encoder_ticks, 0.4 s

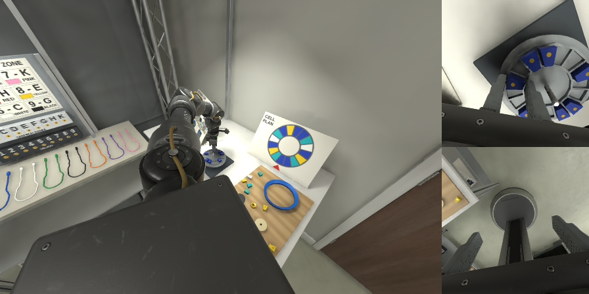R joints 117 11 -89 143 -72 20 -134, 304 -88 332, 0 0 -100, 0 -100 0, 110. L joints 81 79 -120 59 -54 18 -129, 325 762 66, 0 -1 -100, -42 -91 0, 30. Torso joints 855. Base. Head 67 41. Camera 83 78 719, 29 69 -66, 92 -39 0
3374,2168,1039,3679,1229,2277,528,110,2967,2949,680,2721,1434,2251,585,30,855,0,0,2048,2811,2516

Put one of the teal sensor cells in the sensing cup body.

3374,2169,1040,3680,1229,2277,529,110,3036,2990,711,2802,1351,2183,612,34,855,0,0,2048,2811,2516
